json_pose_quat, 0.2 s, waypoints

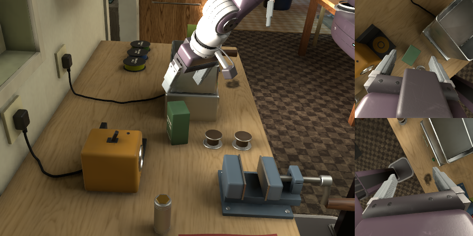R 407 -111 255, 1 37 -93, 95 -30 -11, 94. L 610 170 174, 32 -35 -88, -79 -62 -4, 89. Camera 620 964 556, 0 -85 -53, -100 -3 4
{"right": {"position": [0.407, -0.111, 0.255], "rotation": [0.149, -0.798, -0.573, -0.114], "gripper": 0.094}, "left": {"position": [0.610, 0.170, 0.174], "rotation": [0.090, 0.871, -0.428, 0.226], "gripper": 0.089}}

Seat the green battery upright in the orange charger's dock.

{"left": {"position": [0.624, 0.161, 0.142], "rotation": [0.170, 0.803, -0.500, 0.276]}}
